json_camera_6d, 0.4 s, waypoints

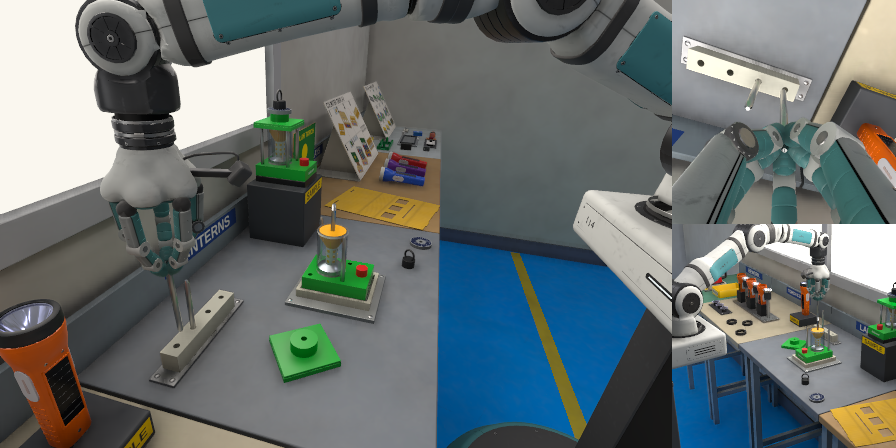R -215 46 466, -5 90 43, -76 24 -60, 3, tips 0 -9 148, 9 -3 147, 6 8 148, -6 8 149, -9 -3 147. Camera 428, 5 -90 -43
{"arm": {"position": [-0.215, 0.046, 0.466], "rotation": [0.643, 0.356, -0.678, -0.764, 0.238, -0.600], "gripper": 0.003, "thumb": [0.000, -0.009, 0.148], "index": [0.009, -0.003, 0.147], "middle": [0.006, 0.008, 0.148], "ring": [-0.006, 0.008, 0.149], "little": [-0.009, -0.003, 0.147]}}

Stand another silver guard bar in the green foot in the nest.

{"arm": {"position": [-0.134, 0.015, 0.495], "rotation": [0.481, 0.397, -0.781, -0.875, 0.164, -0.456], "gripper": 0.000, "thumb": [0.000, -0.001, 0.143], "index": [-0.002, 0.000, 0.141], "middle": [-0.002, -0.002, 0.141], "ring": [0.004, -0.003, 0.141], "little": [0.000, 0.001, 0.142]}}
